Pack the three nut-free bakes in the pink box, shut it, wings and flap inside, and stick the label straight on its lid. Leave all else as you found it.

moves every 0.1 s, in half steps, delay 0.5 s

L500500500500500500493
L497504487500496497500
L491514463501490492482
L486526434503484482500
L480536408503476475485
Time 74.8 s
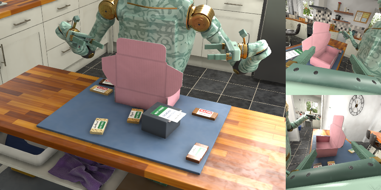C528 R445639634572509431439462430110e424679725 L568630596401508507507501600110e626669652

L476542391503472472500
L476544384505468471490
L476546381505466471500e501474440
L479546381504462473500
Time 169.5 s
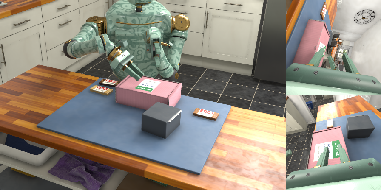C528 R498658591576557468461500408029e416653660 L521651623512518402497402481060e541705697

R453472550
R469480535
R485490520500500500500
hold
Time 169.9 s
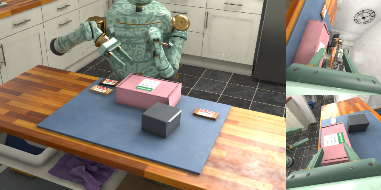C528 R484649607575557468461499408064e398652667 L521651623512518402497402481060e541705697

hold
hold
hold
hold
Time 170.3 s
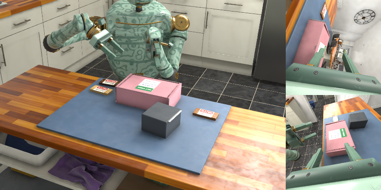C528 R475644616575557468461500408070e388651674 L521651623512518402497402481060e541705697

hold
hold
hold
hold
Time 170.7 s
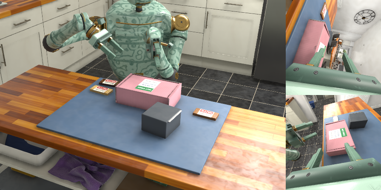C528 R475643616575557468461500408070e388651674 L521651623512518402497402481060e541705697

hold
hold
hold
R498498501
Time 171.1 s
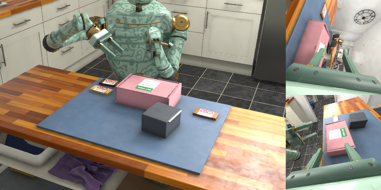C528 R475643616575557468461500408070e388651674 L521651623512518402497402481060e541705697

done
